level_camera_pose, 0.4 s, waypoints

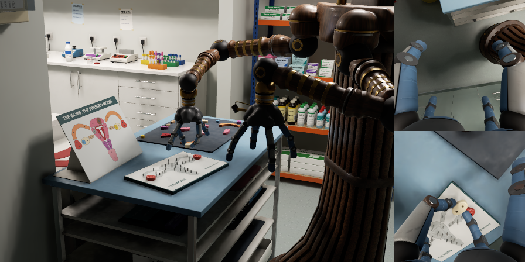R -31 697 2144, 1 100 0, 78 0 -62, 27, tips 0 -24 179, 141 0 162, 0 23 179, -140 0 163. L 220 540 1535, 0 100 0, -16 0 99, 195, tips 0 110 179, 110 0 179, 0 -110 179, -110 0 179. Base. Camera 774, 0 29 96, 100 -1 0
R492674786501600500578500438027t500500500i500500500m500500500r500500500 L555635634500600500484500599195t500500500i500500500m500500500r500500500 B500500500

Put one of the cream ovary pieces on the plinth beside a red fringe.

R495677767500600500581500441011t500505498i494500504m500494497r508500506 L555635633500600500483500598195 B501500500
